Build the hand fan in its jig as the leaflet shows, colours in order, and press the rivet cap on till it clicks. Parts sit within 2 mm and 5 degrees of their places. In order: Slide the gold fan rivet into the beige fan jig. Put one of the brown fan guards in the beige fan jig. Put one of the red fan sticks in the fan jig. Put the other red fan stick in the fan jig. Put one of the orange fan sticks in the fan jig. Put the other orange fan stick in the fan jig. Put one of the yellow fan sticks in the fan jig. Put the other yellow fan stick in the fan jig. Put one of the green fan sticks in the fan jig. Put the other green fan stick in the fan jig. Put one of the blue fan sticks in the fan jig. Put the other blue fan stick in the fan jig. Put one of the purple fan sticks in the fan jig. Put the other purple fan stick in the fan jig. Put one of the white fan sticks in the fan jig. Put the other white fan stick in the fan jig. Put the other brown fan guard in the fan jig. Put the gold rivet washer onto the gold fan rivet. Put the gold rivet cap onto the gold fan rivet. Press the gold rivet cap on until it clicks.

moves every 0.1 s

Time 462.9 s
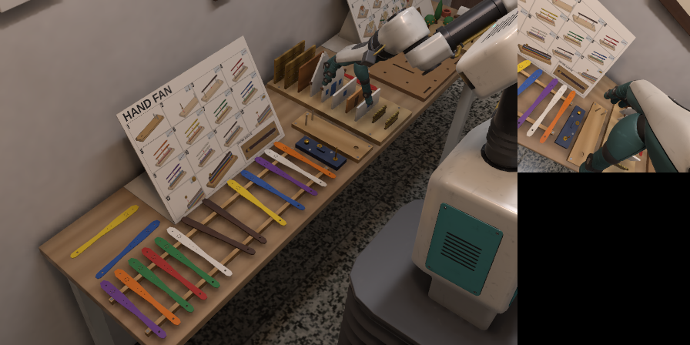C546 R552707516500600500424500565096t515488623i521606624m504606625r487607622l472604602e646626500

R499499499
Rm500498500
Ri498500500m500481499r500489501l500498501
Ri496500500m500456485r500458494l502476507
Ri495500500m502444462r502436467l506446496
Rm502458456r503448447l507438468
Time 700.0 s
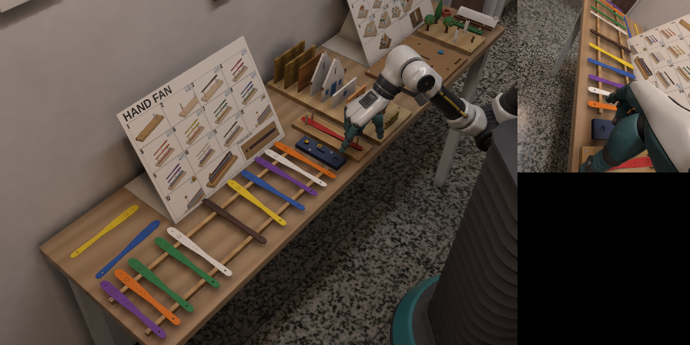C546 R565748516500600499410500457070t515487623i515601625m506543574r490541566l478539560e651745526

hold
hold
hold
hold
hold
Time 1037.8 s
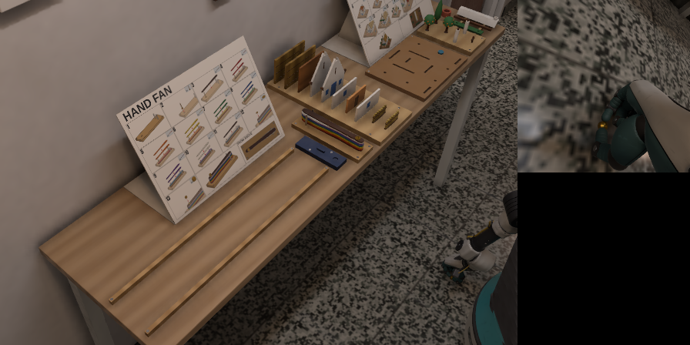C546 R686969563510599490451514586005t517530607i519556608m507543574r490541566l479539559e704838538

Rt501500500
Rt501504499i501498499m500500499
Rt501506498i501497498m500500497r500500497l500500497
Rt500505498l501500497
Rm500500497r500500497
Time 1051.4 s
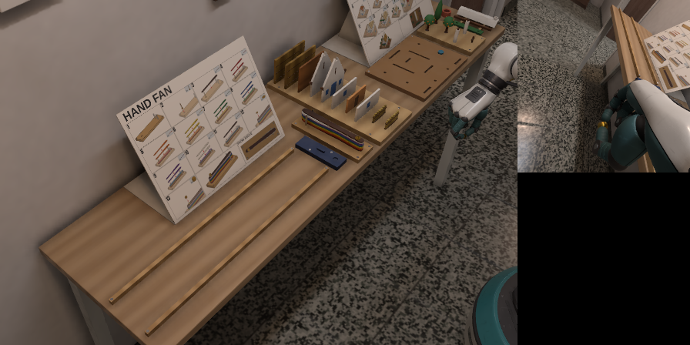C546 R633751525497600493411494454003t517532607i519556608m507545564r490542557l478541552e723745535

R512488513507507497500
R510491508505505497500
R505494503
hold
hold
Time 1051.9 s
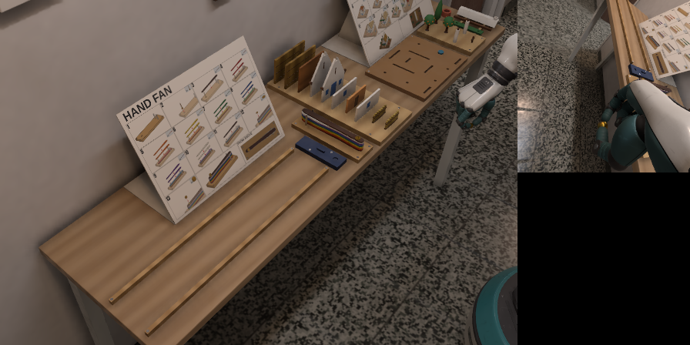C546 R637748530500600500408500461003t517532607i519556608m507545564r490542557l478541552e722745535

hold
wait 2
R501499498
hold
R501498498
R501498498
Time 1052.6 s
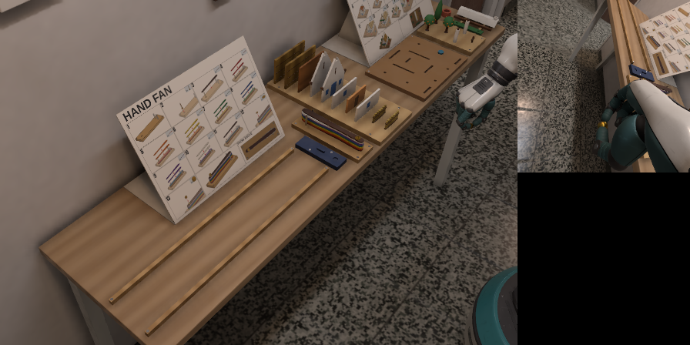C546 R637748529500600500408500461003t517532607i519556608m507545564r490542557l478541552e722745535

hold
hold
B502502499
B507505497
B512509494
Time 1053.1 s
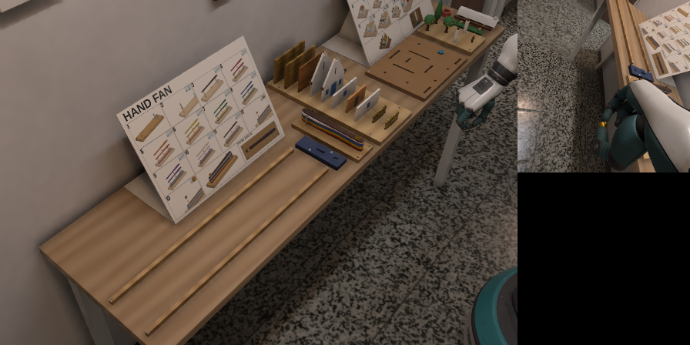C546 R636747529500600500408500461003t517532607i519556608m507545564r490542557l478541552e721745534

B518514491
B524518489
B529521487
B533525484
B537528482
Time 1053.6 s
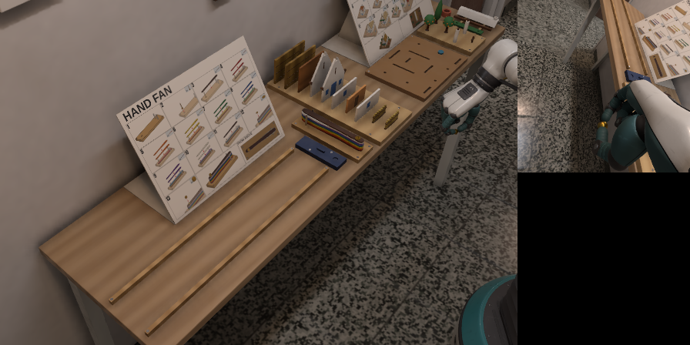C546 R624748523500600500406500466003t517532607i519556608m507545564r490542557l478541552e710745524

B541531480
B545533479
B548535477
B550537476
B552539475
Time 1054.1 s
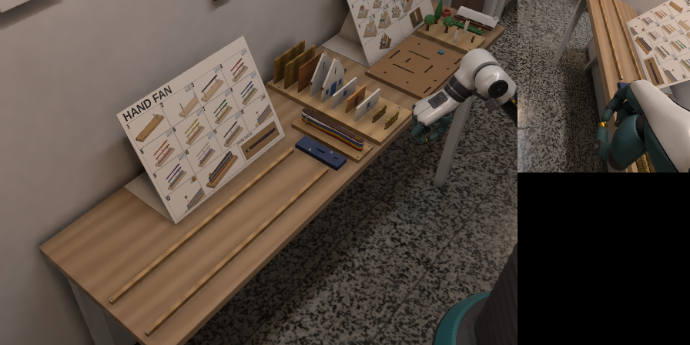C546 R603748515500600500403500474003t517532607i519556608m507545564r490542557l478541552e690745510

B553539475
B554540474
B554540474
B555540474
B554539474
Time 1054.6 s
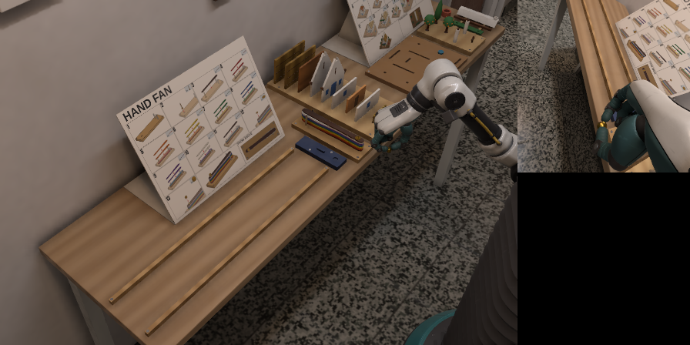C546 R578748507500600500401500483003t517532607i519555608m507545564r490542557l478541552e665745494

B552538475
B549536477
B547535478
B543532479
B540530481
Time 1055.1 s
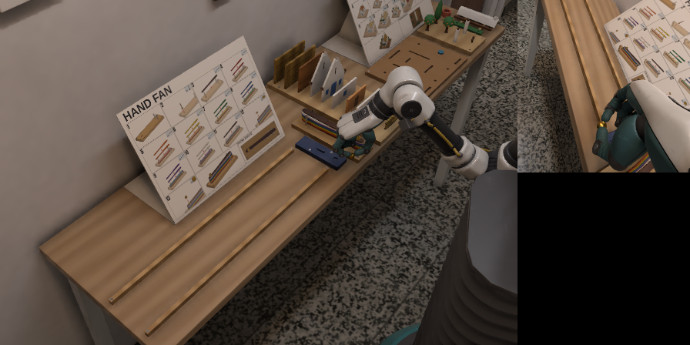C546 R556748503500600500400500492003t517532607i519555608m507545564r490542557l478541552e641745483

B537527482
Rt500502498i501496499 B532524484
B527520487
B522517490
B517513492
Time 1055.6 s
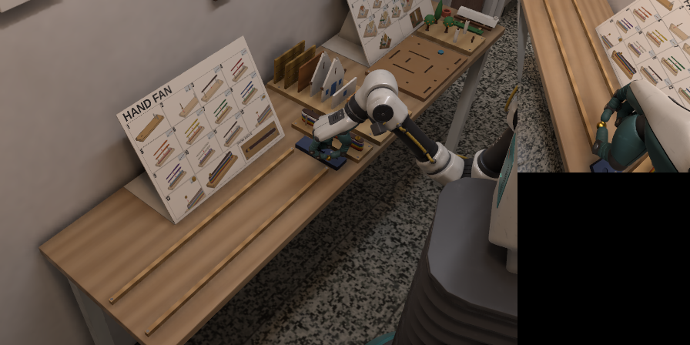C546 R542748501500600500400500497003t517533607i519555609m507545564r490542557l478541552e625745476

B511508494
B505504497
hold
hold
hold
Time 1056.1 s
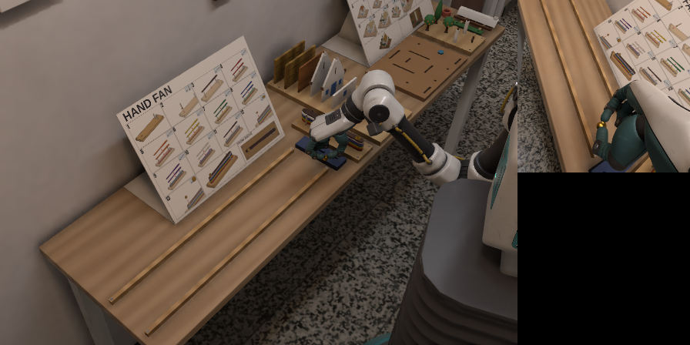C546 R541748501500600500400500498003t517533607i519555609m507545564r490542557l478541552e622745475

hold
R499499499500499500500
R498502505500494499500
R497506513500488497500
R495510522501485497500
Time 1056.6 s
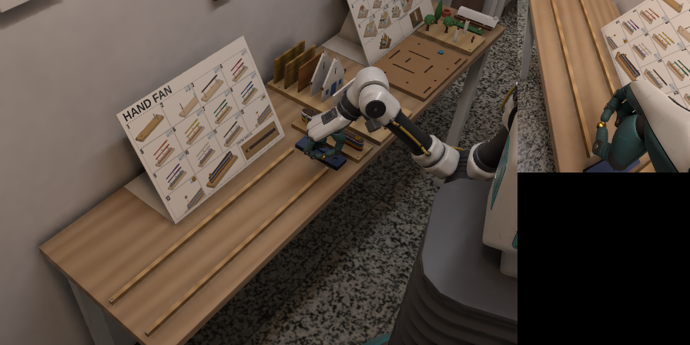C546 R540750505503600501401503486003t517533607i519555609m507545564r490542557l478541552e623743481

R494514529501485497500
R492519537500485497500
R490522544501485497500
R490523547501486498500
R490523545501485498500
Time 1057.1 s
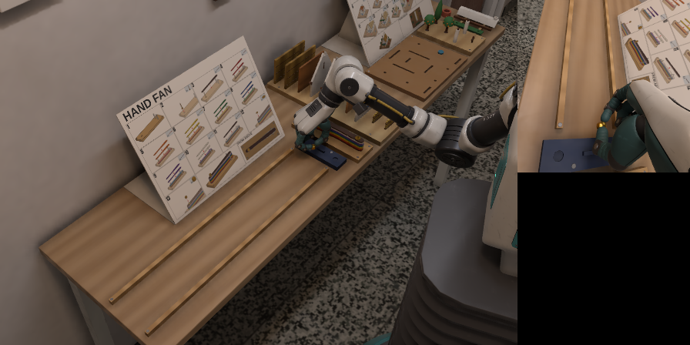C546 R535761527508600503409509460003t517533607i519555609m507545564r490542557l478541552e620734500

R492519537502485498500
R495513526502485498500
R497507515502485498500
R498504509502486498500
R499501504502491499500
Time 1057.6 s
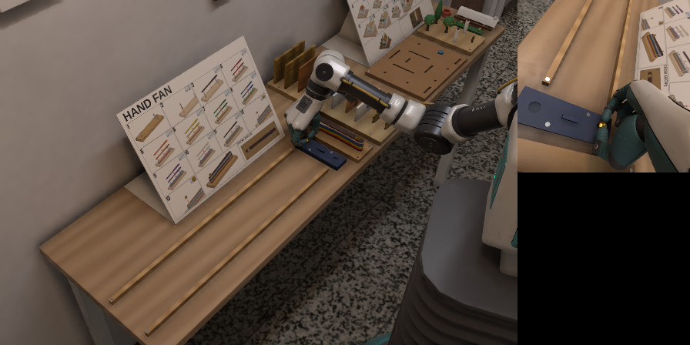C546 R533768538511599508422513438003t517533607i519555609m507545564r490542557l478541552e608727505

hold
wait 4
R501498499
hold
hold
R501501499
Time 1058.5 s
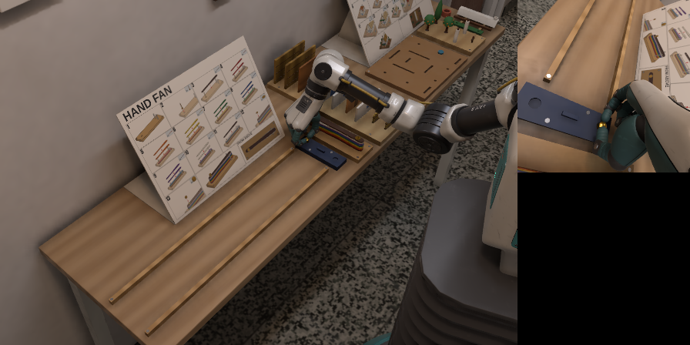C546 R533768538510599509423514437003t517533607i519555609m507545564r490542557l478541552e607727505

R501503499
R501503499
hold
R500499499
hold
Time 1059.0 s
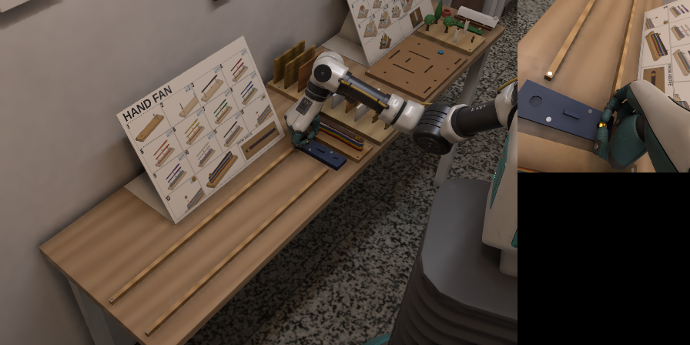C546 R533769539510599509423514437003t517533607i519555609m507545564r490542557l478541552e607727505

hold
Rt500501499i500498499
Rt499500500i500499500
Rt500498500i500502500
Rt500495500i500505500
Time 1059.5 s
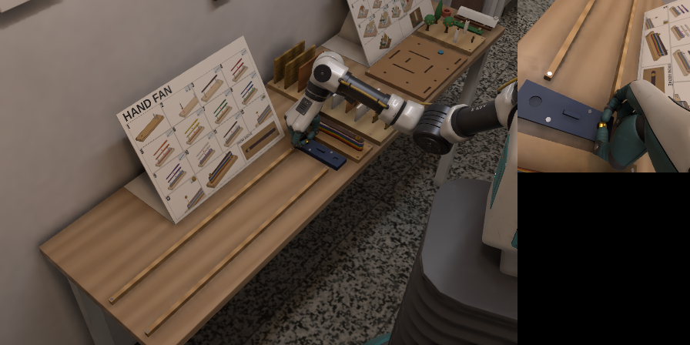C546 R533769539510599509423514438003t516532607i519555609m507545564r490542557l478541552e607727504

Rt500493500i499512499m500499503r500500502l500500502
Rt501496500i499509500m500499506
Rt501500500i499506500m500499507r500499506l501498505
Ri499501500m500500506
Rm500500504r500499505l500500503
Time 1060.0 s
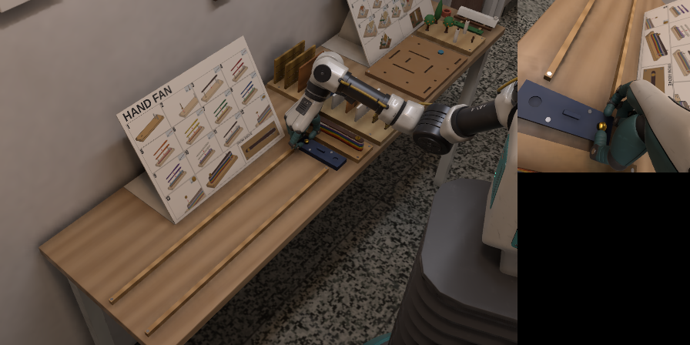C546 R533769539510599509423514438013t517527607i518566608m507543571r490541563l479539556e607727504

Rl500500502
R501498499499500501500l500500502
R501497499498500503500m499500501r500500501
R502497499496500505500
R503498500495500506500m500500501
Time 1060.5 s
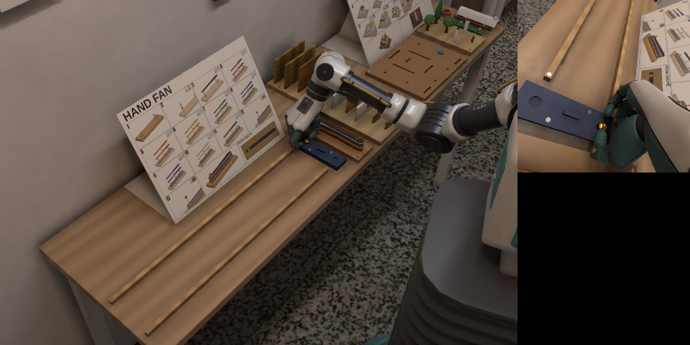C546 R533769538507600506423509437012t518528607i517566608m506543574r490540566l478539559e609727506

R503499500494500507500
R503500500495500506500
R502499500497500504500
hold
hold
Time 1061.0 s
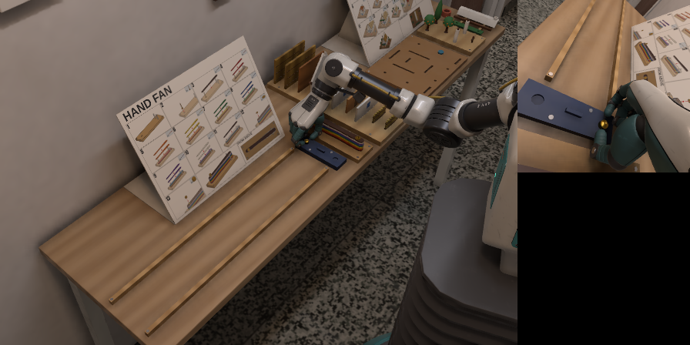C546 R534769539498600499422498437012t518528607i517566608m507543574r490540566l478539559e614726509

hold
hold
R500501499
R500502500
R500501500
R500499500
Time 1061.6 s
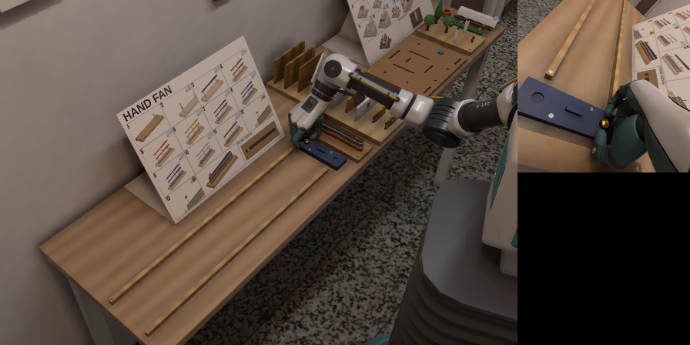C546 R534770539498600499422498437012t518528607i517566608m507543574r490540566l478539559e614726509

hold
hold
Rt500505500i501495500
hold
Ri501495500
Ri500495500
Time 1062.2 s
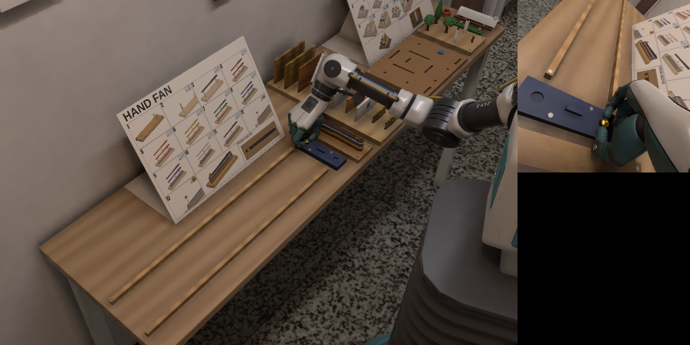C546 R533771539498600499422498437005t518533607i518561608m507543574r490540566l478539559e613726509

Ri500495500
Rt500502500i501495500
Rt500499499i500499499
Rt500502498i500498498m500500498r500500499l501500499
Ri500497497m500500497r500500497l501500497
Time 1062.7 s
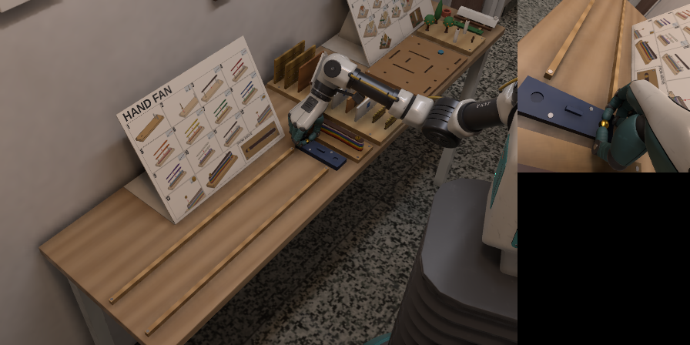C546 R533771539498600499422498437003t517533606i518558608m507543573r490540565l479539559e613726509

Rt501504498i501496498m500500497
Rm500500497r500500497
Rt500503499m500500497r500500497l500500498
Rm500500497l500501498
R500494499m500500497r500500497l501501498
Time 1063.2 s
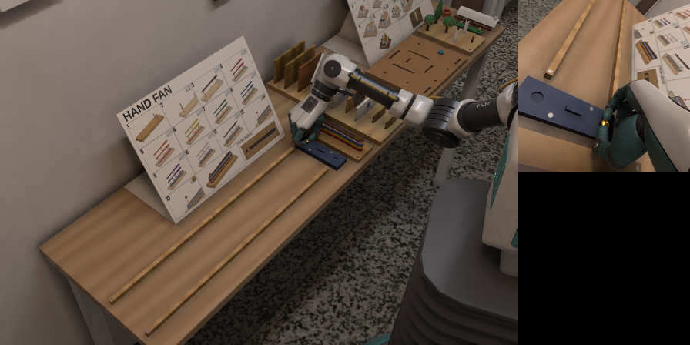C546 R533770539498600499422498437002t518534606i519557608m507543569r490540561l479540555e613726509

R500490499m500500497r500501497l501501498
R500484499
R502481498m500501498l500501498
R505481496
R510483494500499500500m500501498r500501499
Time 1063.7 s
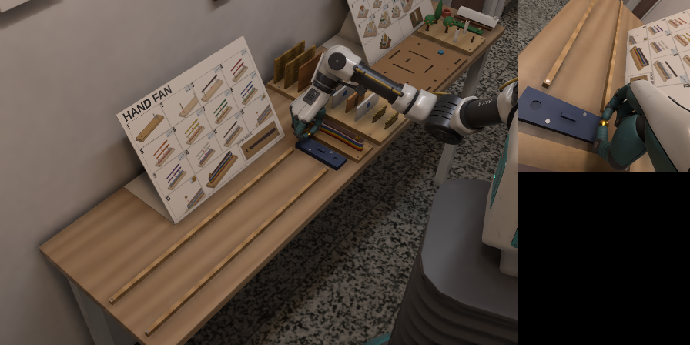C546 R535763539498600499423498437002t518534606i519557608m507544565r490541558l479541552e615725511

R516479492500498500500
R520474491500498500500
R520473489499498500500
R517476490499498500500
R510485494
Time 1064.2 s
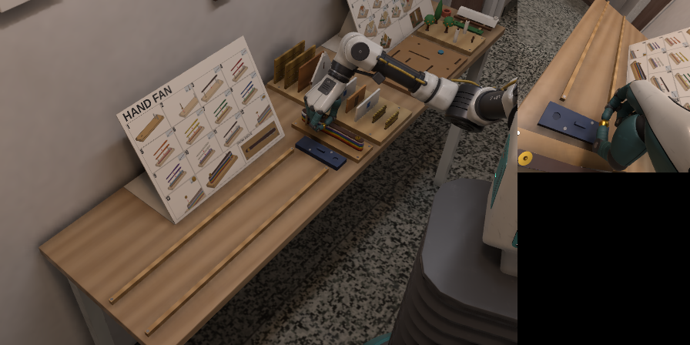C546 R543751534498600499425498434002t518534606i519557608m507545564r490542558l479541552e628722517

R504494497500499500500
hold
hold
B499500499
B491498494
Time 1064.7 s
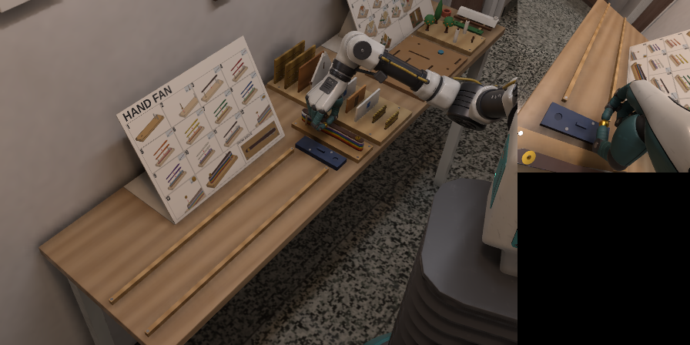C546 R544751534498600498425498434002t518534606i519557608m507545564r490542558l479541552e630721518

B478495485
B469494478
B470494479
B482496488
hold
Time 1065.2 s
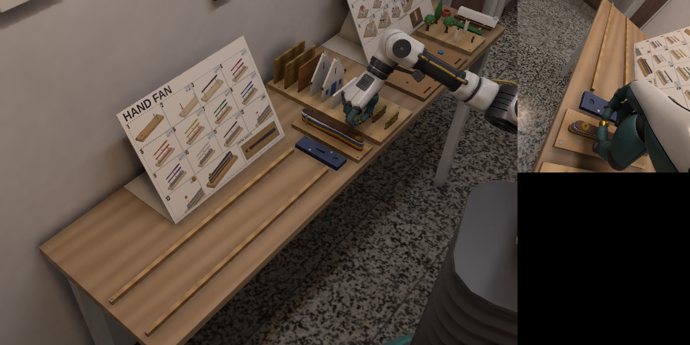C546 R567750536497600499421497438002t518534606i519557608m507545564r490542558l479541552e649721515

hold
hold
hold
hold
hold
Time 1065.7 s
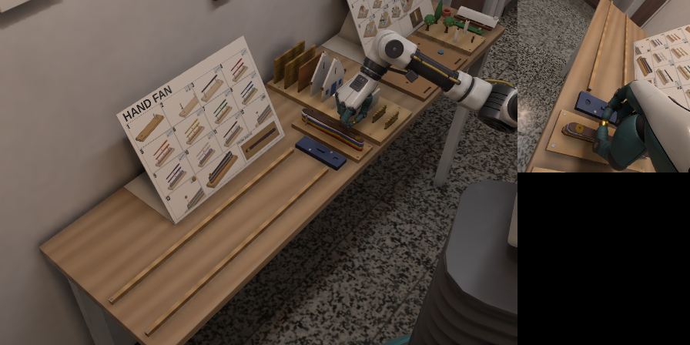C546 R563751536498600498421498438002t518534606i519557608m507545564r490542558l479541552e648721515

hold
hold
hold
hold
R504504497
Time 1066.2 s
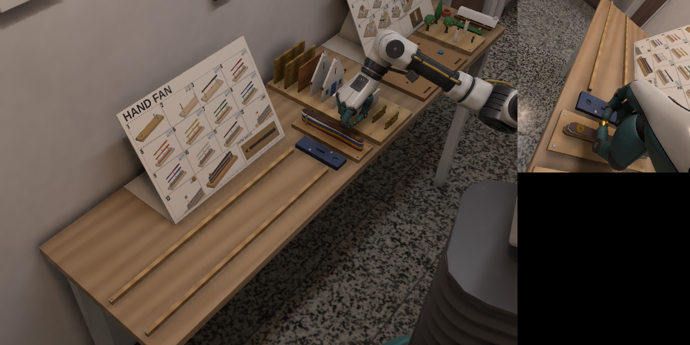C546 R563751536498600498421498438002t518534606i519557608m507545564r490542558l479541552e648721515

R508509495500499500500
R510511494
R508509494
R505505495500499500500
hold
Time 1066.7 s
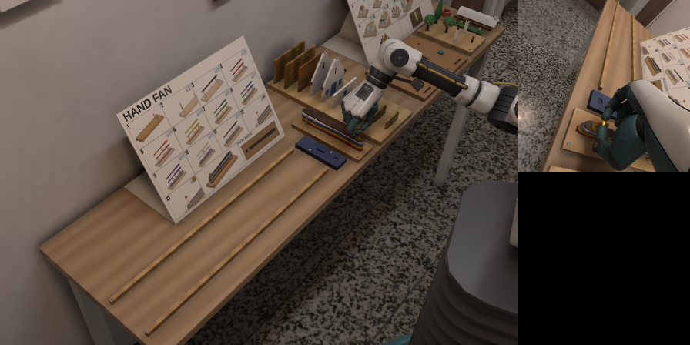C546 R567757534498600498423498437002t518534606i519557608m507545564r490542558l479541552e653721514

hold
hold
R499502499
R499506499
R500506498
R500504498
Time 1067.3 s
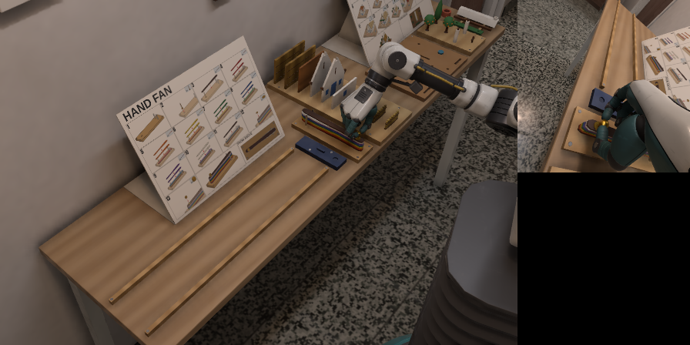C546 R567759534498600498423498437002t518534606i519557608m507545564r490542558l479541552e652723513

R500503499
R500502499t501503499
R500501499
R500501499
hold
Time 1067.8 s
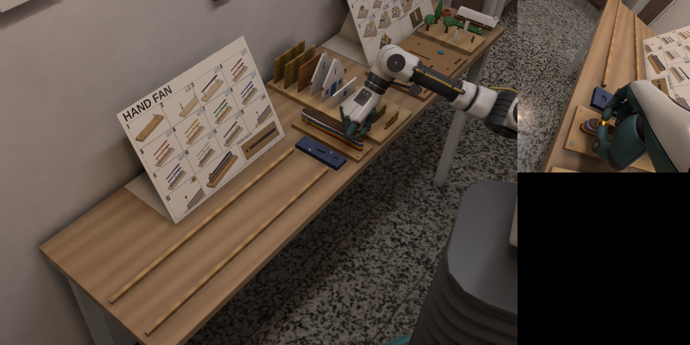C546 R566761534498600498423498437002t518534606i519557608m507545564r490542558l479541552e651723512

hold
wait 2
Rt500501499i500498499
Rt499500500i500499500
Rt500498500i500502500
Rt500495502i500504500
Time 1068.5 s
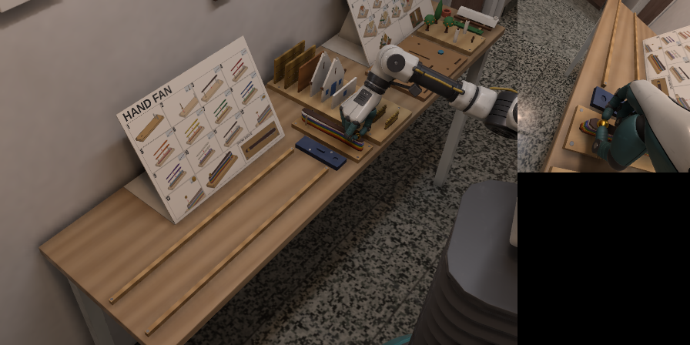C546 R566761534498600498423498437004t518532606i519559608m507545564r490542558l479541552e651724512

Rt501495500i500504500
Rt500498500i499504500m500500501r500500501l500500501
Rm500499505r500500502l500500503
Rm500500506r500497504l500499503
Ri500501500m500500506r500499506
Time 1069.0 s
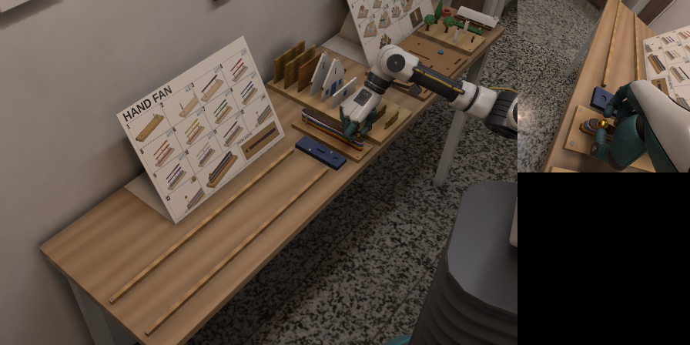C546 R566761534498600498423498437009t518530607i518563608m507544569r490540561l478541555e651724512

Rm500500505l501497504
R501497499m500499504l501498503
R501494499r500500502
R500491499l500500502
R500488498
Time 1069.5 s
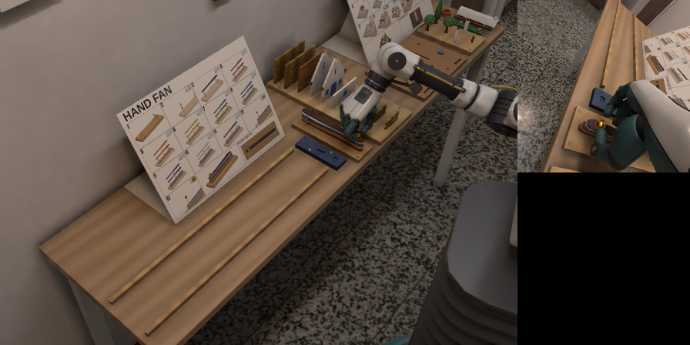C546 R566759534498600498423498437009t518530607i518564608m507543574r490540565l479538558e652723513

R500488498r500500501
R501490499
R500494499
hold
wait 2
R501500499t499505500i500495500
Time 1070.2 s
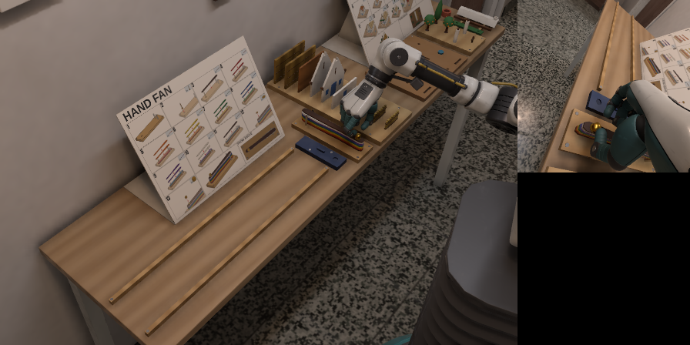C546 R566756534498600498423498437009t518530607i518564608m507543574r490540566l479539559e652722514

R501501499
R500501499i501495500
R500500499t500502500i500495500
R500500499i501495500
Rt500497500i500495500
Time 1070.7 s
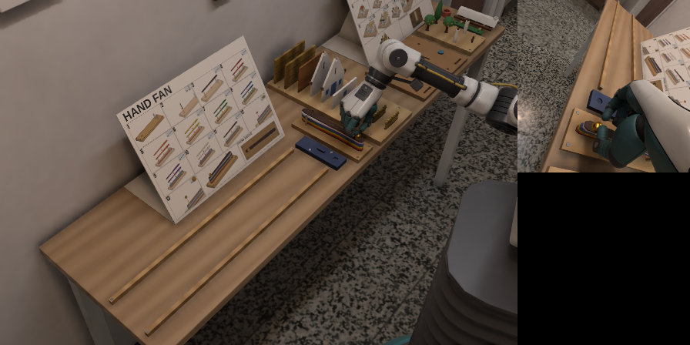C546 R566757534498600498423498437000t517535607i518557608m507543574r490540566l479539559e652722514

R500501499i501495500
R500502499t500501499i500498499
R501504499t501509496i501494496m500500498r500500498l500501498
R501504499t500505500i500498500m499500501r499500500l500501500
R501505499t500504501i500499501l500500501
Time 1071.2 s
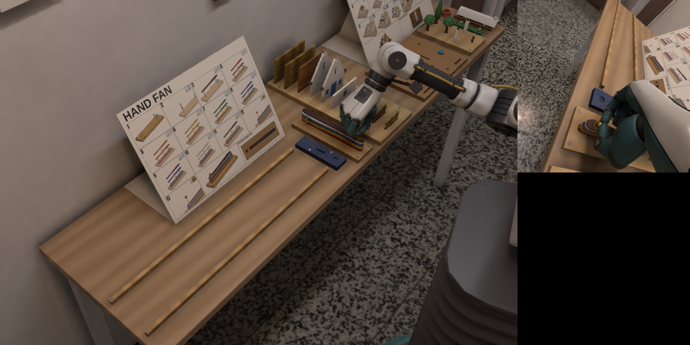C546 R567759534498600498423497437000t518538605i520550606m507543573r490540565l479539558e652723513

R502507499t500501500i500498500m500500501l500500501
R503511499t501503499i501497499m500501498r500500498l500500499
R503514499i501496499m500500497r501500497l501500498
R503514499t501503500m500500497l501500497
Rt501504500i500496500m500500497r500500497
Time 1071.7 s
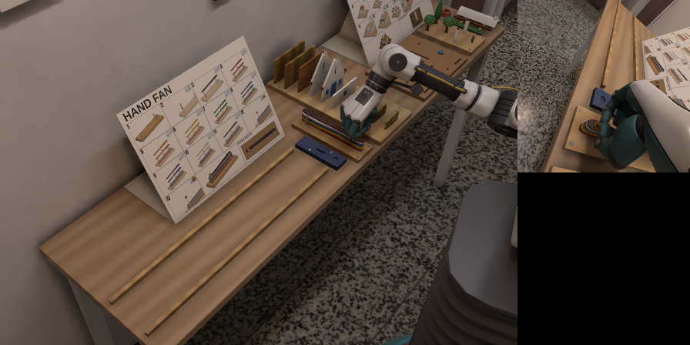C546 R567760534497600499423497437000t518539603i520550604m506543571r490540564l479539557e652723512

Ri500495500l500501498
Rt501505500m500501498r500501498
Rt501506500r500501498l500501499
Rt501507499i501494499m500500499
R502510500m500500499l500500499
R500504500t501502501i500499501m500500501r500500501l500500501
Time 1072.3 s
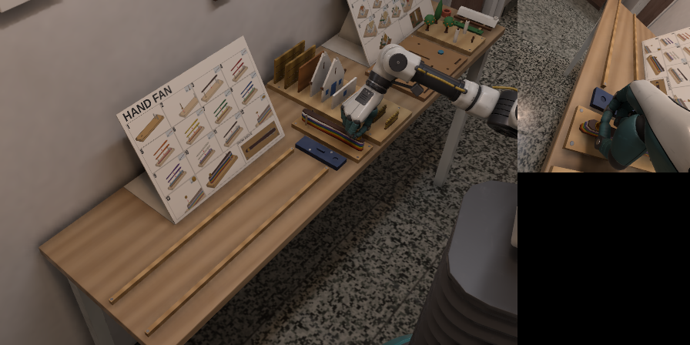C546 R567760534497600499423497437000t517539603i520550604m506544568r490541560l479540555e652723513

R499497500t500496502i498510503m500500502r500499503l501499503
R498491499t500490503i497517503m500501504r500499505l500499504
R498484499t500488503i498516503l501499503
R497477501i499510501m500500502l500500502
R496476503m500500502r500500501
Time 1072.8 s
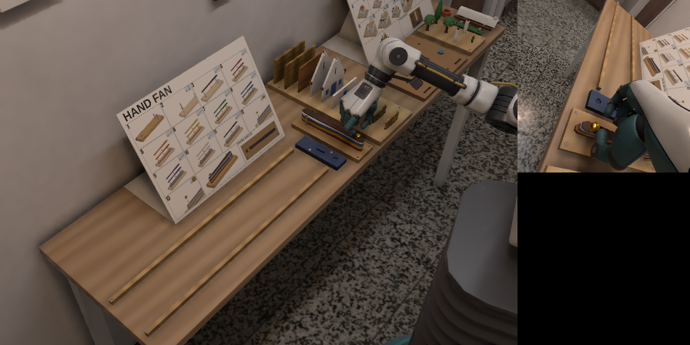C546 R566755535498600498423498437013t517528606i518567608m506545572r490540565l479539559e651721515

R497484503m500499502
Rm500499502
hold
hold
R501496498500502500500t499493500i499506500
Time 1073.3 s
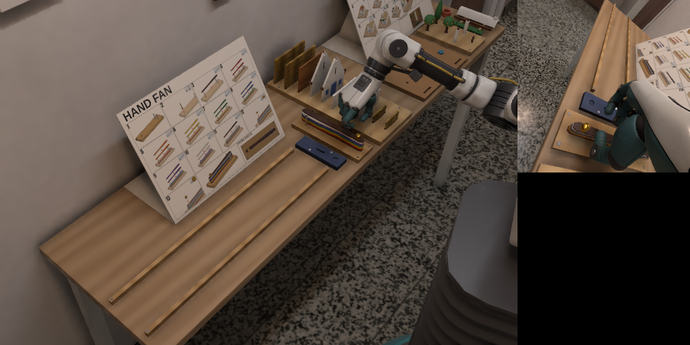C546 R565751536498600498422497437014t517527606i517568608m506543574r490540566l479539559e650720516

R501493498500506500500t499492501i499507500
R501490499501512500500t499493500
R501488501501516500500
R503486505500518501500
R505487509500519501500
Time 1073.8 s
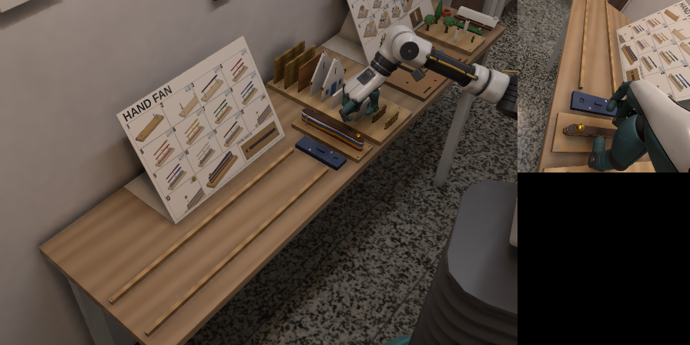C546 R566746538498600499409497458026t516519606i516575608m506543574r490540566l479539559e658716518

R506489511500519500500
R506492513500519500500
R507494515500519500500
R507494515500519500500
R507495515500519500500
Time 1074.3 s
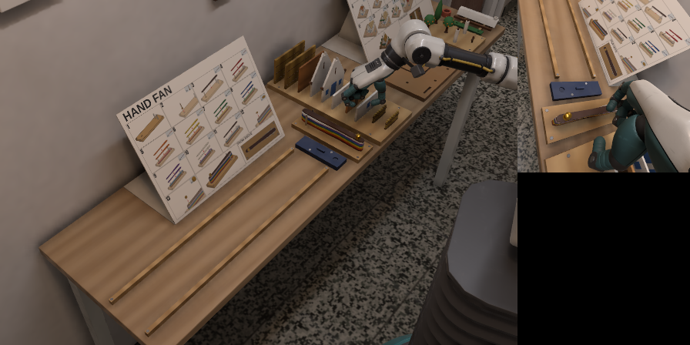C546 R570743545498600499400498492026t516519606i516575608m506543574r490540566l479539559e668706522

R506495513501519500500
R505496510501519500500
R503496507500518501500
R501498503500511501500
hold
